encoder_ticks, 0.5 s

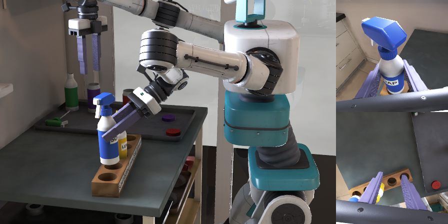R joints 107 -2 -79 35 91 -110 71, 577 -48 297, 0 0 -100, -52 -85 0, 48. L joints 112 33 -122 137 45 -100 131, 476 224 176, 75 37 -56, 44 -90 -1, 52. Torso joints 338. Base. Camera 167 1596 701, 9 -95 -31, -100 -9 0
3261,2025,1150,2447,3087,802,2852,48,3326,2427,659,3602,2563,911,3536,52,338,0,0,2048

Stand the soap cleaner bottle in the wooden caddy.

3261,2025,1150,2447,3087,802,2852,48,3299,2415,632,3595,2531,879,3587,41,338,0,0,2048
